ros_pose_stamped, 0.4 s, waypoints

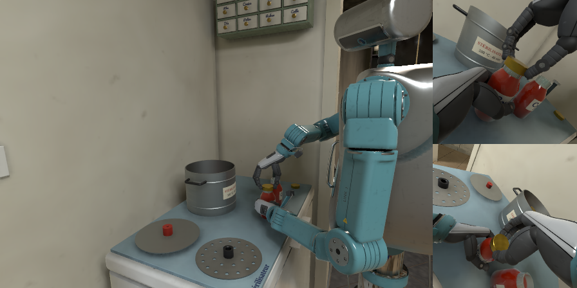R 393 -51 142, 0 1 -100, 91 41 0, 36, tips 15 20 124, 24 72 125, 7 71 125. L 391 -81 56, 10 -96 -27, -100 -10 0, 21, tips 16 -30 122, 21 -68 123, 5 -64 124. Base. Camera -12 837 504, 57 -80 -19, -81 -58 -4
right_pose: {position: {x: 0.3928, y: -0.0514, z: 0.1419}, orientation: {x: -0.544, y: -0.839, z: -0.003, w: 0.002}}
right_gripper: {position: 0.0364}
right_thumb: {thumb_x: 0.0155, thumb_y: 0.0198, thumb_z: 0.1242}
right_index: {index_x: 0.0242, index_y: 0.0717, index_z: 0.1252}
right_middle: {middle_x: 0.0066, middle_y: 0.0708, middle_z: 0.1246}
left_pose: {position: {x: 0.3909, y: -0.0813, z: 0.0564}, orientation: {x: 0.592, y: -0.535, z: 0.447, w: 0.405}}
left_gripper: {position: 0.0211}
left_thumb: {thumb_x: 0.0160, thumb_y: -0.0298, thumb_z: 0.1222}
left_index: {index_x: 0.0212, index_y: -0.0682, index_z: 0.1234}
left_middle: {middle_x: 0.0046, middle_y: -0.0636, middle_z: 0.1239}
base: {forward: 0.0000, left: 0.0000, turn_left: 0.000}

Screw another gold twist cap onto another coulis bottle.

right_pose: {position: {x: 0.3925, y: -0.0504, z: 0.1411}, orientation: {x: -0.660, y: -0.751, z: -0.005, w: 0.001}}
right_gripper: {position: 0.0213}
right_thumb: {thumb_x: 0.0190, thumb_y: 0.0467, thumb_z: 0.1170}
right_index: {index_x: 0.0225, index_y: 0.0590, index_z: 0.1223}
right_middle: {middle_x: 0.0062, middle_y: 0.0593, middle_z: 0.1210}
left_pose: {position: {x: 0.3909, y: -0.0816, z: 0.0556}, orientation: {x: 0.593, y: -0.537, z: 0.446, w: 0.401}}
left_gripper: {position: 0.0063}
left_thumb: {thumb_x: 0.0181, thumb_y: -0.0509, thumb_z: 0.1154}
left_index: {index_x: 0.0207, index_y: -0.0556, index_z: 0.1211}
left_middle: {middle_x: 0.0040, middle_y: -0.0555, middle_z: 0.1204}
base: {forward: 0.0001, left: 0.0000, turn_left: 0.000}
